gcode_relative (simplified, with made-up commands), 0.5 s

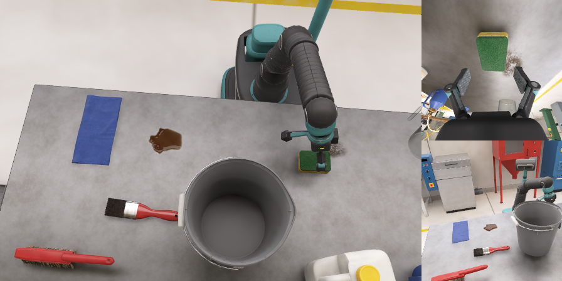R 566 40 959, 14 22 -97, -99 8 -13, 86. Camera 948 -296 2090, -36 1 -93, 2 100 0

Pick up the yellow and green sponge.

G91 G1 X1.8 Y-9.5 Z-39.9 A12.9 B5.4 C1.8 S83.0
